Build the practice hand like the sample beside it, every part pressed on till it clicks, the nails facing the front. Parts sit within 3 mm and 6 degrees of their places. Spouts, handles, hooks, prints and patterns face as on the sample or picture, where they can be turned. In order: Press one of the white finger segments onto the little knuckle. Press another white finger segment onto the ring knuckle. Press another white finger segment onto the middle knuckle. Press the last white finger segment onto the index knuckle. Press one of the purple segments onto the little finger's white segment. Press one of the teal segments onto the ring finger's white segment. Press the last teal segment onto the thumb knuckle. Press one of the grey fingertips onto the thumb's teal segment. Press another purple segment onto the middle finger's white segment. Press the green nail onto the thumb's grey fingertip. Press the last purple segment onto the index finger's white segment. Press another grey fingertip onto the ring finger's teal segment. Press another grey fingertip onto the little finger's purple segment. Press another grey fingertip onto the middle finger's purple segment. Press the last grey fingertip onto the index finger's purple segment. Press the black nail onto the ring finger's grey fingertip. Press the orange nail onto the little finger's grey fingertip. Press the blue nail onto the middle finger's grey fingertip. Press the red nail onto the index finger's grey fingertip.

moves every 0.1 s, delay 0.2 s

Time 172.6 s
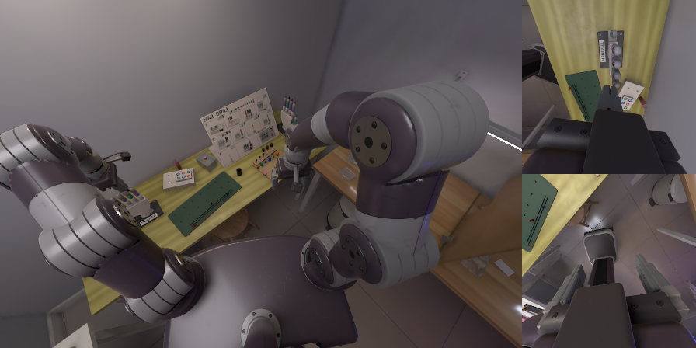C557 R523643332500600500599500514094e537534286 L365658338498600503448497585001e406560298

L495504499501494501500
L499504499
L501502498500500500500
L502500499
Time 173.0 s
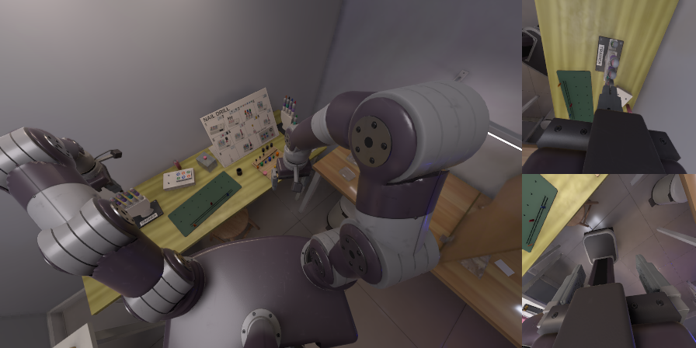C557 R523643332500600500599500514094e537534286 L362660337497600503438496578001e405562298

hold
hold
hold
hold
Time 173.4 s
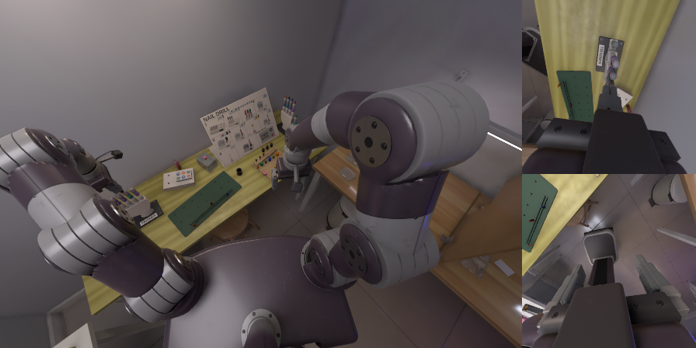C557 R523643332500600500599500514094e537534286 L362660337498600503438496578001e404562298

hold
L502498498
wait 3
L502503499
L503506499
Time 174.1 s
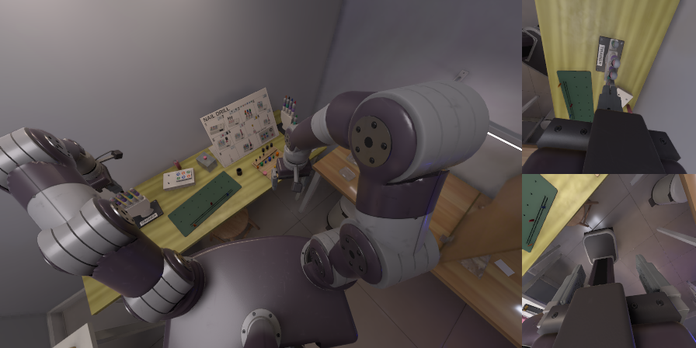C557 R523643332500600500599500514094e537534286 L362660337497600503438496578001e405562298

L502506499
L501505500
L500504500
L500504500
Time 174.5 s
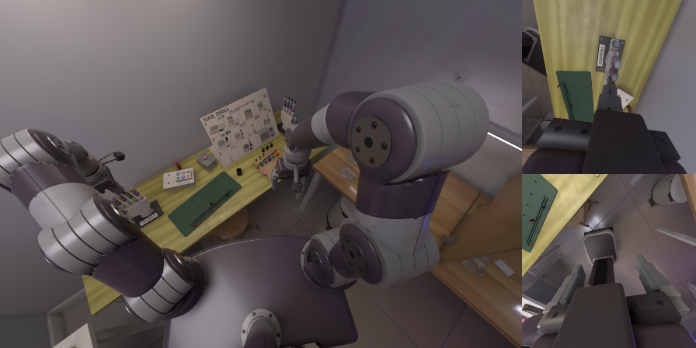C557 R523643332500600500599500514094e537534286 L362663337498600503438496578001e404563299

L500504500
L501505499
L501506499
L501508498
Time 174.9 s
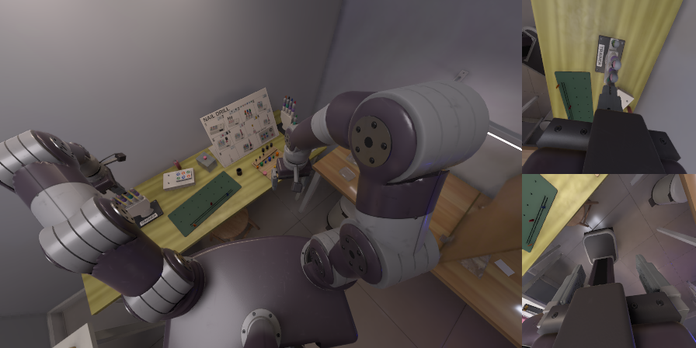C557 R523643333500600500599500514094e537534287 L362665338497600503438496578001e403564299

L501508498
hold
hold
hold
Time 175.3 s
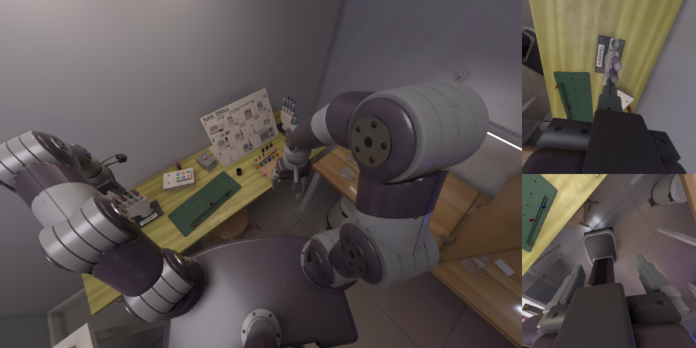C557 R523643333500600500599500514094e537534287 L362666338497600504438495578001e403565300

L501503498
L501501498
L501499498
L501498498500500500511
hold
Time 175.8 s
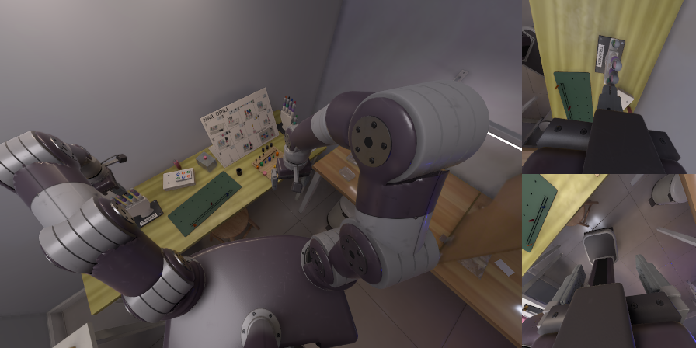C557 R523643332500600500599500514094e537534286 L362666337497600503438496578001e403564299

L501497499
hold
L502497499
L502495499499500500500
